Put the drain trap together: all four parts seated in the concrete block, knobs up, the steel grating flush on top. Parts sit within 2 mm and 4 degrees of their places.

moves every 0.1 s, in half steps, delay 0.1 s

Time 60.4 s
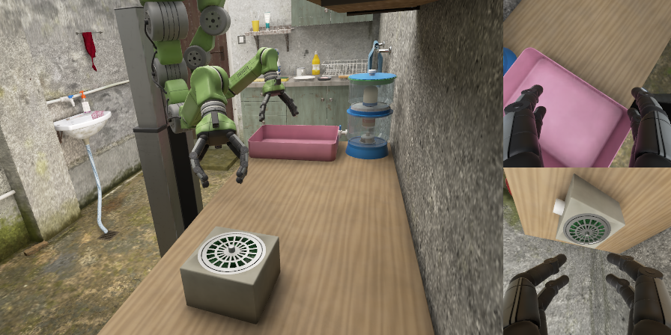C523 R479578414510571430599500515060t519462647i518538647m482538647r482462646e440568519 L523590593513591460403502475126t518574647i518426647m482426647r482574647e449571625

hold
hold
hold
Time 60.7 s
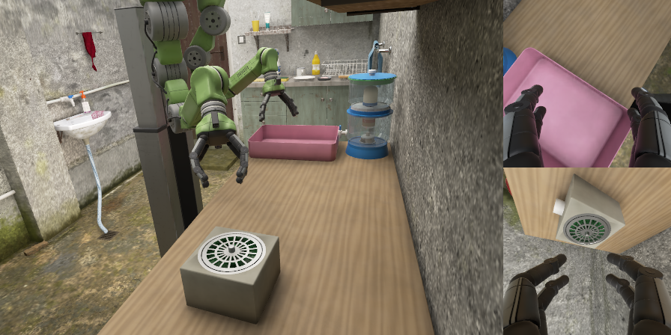C523 R479578414510571430599500515060t519462647i518538647m482538647r482462646e440568519 L523590593513591460403502475126t518574647i518426647m482426647r482574647e449571625

done
